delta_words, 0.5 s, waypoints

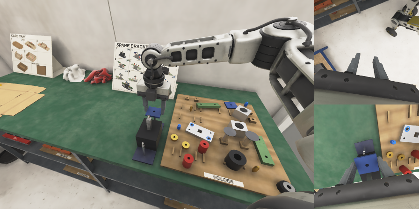R -10 328 357, 0 100 0, 97 0 -26, 58. L -495 278 2, 0 100 0, 69 0 -73, 36. Base. Head -20 40. Camera 1256, 0 65 76, 100 0 0

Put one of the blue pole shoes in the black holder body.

R down 7 away 1 tipaway 0 close 10 L right 0 B500500500
